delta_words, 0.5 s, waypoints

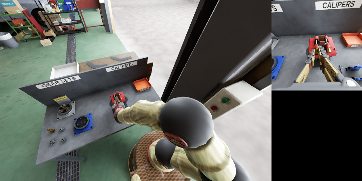R -172 710 430, -31 59 75, 93 0 38, 12. Camera 928, 0 79 62, 100 0 0

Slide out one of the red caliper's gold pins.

R right 18 near 40 tipaway 0 close 12
